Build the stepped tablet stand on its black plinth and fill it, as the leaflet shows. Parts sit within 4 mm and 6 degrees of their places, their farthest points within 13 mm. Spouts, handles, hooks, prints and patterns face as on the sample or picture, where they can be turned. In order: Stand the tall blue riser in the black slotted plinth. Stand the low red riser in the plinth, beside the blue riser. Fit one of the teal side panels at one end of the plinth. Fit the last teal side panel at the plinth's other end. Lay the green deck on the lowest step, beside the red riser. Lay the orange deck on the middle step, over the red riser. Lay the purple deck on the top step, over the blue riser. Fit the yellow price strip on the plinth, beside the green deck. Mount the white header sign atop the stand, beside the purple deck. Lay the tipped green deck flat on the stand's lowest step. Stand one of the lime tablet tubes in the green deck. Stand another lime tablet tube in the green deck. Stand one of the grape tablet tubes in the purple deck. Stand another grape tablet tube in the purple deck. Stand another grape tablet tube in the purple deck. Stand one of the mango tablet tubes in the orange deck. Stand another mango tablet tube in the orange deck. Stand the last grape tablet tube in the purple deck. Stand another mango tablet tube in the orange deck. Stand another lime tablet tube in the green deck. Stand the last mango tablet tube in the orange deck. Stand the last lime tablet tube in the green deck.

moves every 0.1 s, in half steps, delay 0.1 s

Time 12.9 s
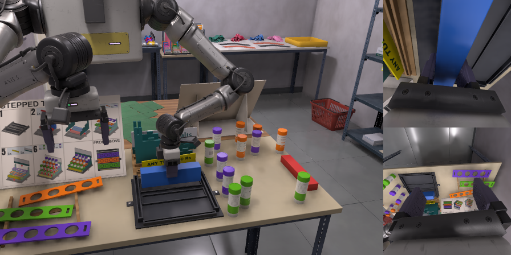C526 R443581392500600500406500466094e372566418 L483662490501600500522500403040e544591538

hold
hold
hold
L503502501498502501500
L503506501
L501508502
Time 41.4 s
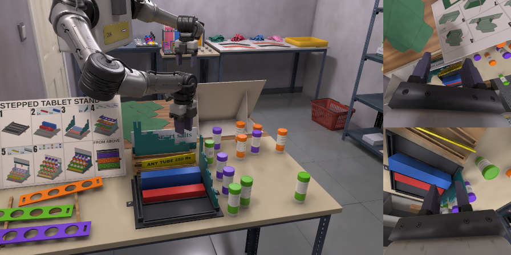C526 R492630514501600499561500579032e440563454 L495593610500600500592500460060e503562690

R419526583500428500500
R419526583500428500500
R423524579500432500500
R432524571500440500500
R445526555501452502500
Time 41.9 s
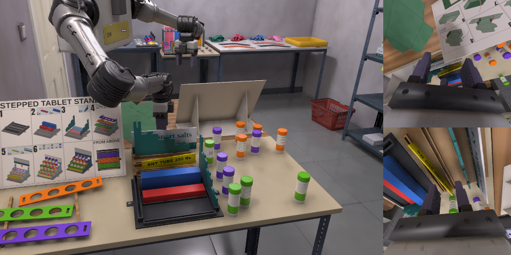C526 R471637536502600500500500600032e444569460 L495593610500600500592500460060e503562690

R463528535501468502500
R481524518500482500500
R493514507
hold
hold
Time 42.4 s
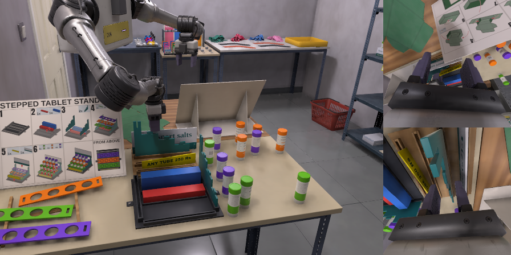C526 R464642542501600500479500598032e447575465 L495593610500600500592500460060e503562690

R502510499498502501486
R503524501
R501544502501500502500
R500556500
R500550500 L500500500
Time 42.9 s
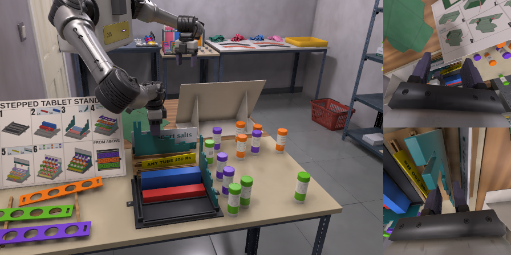C526 R464649542500600500479500598021e447577466 L495593610500600500592500460060e503562690

R500534500500500500482
R500516500
hold
hold
R499498498
R500486500
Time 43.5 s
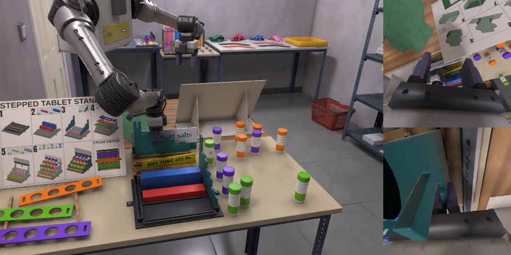C526 R464655543500600500479500598006e446580468 L495593610500600500592500460060e503562690

R500468500
R502438499
R501414497500502500500
R499414484500512500500
R495428465500526500500
